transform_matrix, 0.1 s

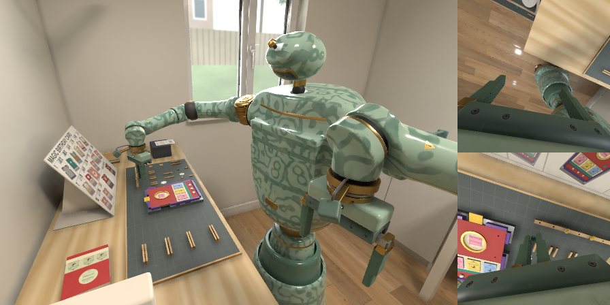R 480 -487 69, 1 0 -100, 33 -94 0, 11. L 336 319 250, -1 0 -100, -1 -100 0, 110. Base. Camera 651 453 555, -52 -76 -39, -83 56 1
right matrix: 0.944 0.330 0.007 0.480 0.330 -0.944 0.000 -0.487 0.007 0.003 -1.000 0.069; gripper: 0.011
left matrix: 1.000 -0.008 -0.009 0.336 -0.008 -1.000 -0.003 0.319 -0.009 0.003 -1.000 0.250; gripper: 0.110
base: 0.000 0.000 0.000

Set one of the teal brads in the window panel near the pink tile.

right matrix: 0.944 0.330 0.002 0.462 0.330 -0.944 0.004 -0.435 0.003 -0.003 -1.000 0.068; gripper: 0.009
left matrix: 1.000 -0.008 -0.009 0.335 -0.008 -1.000 -0.003 0.319 -0.009 0.003 -1.000 0.250
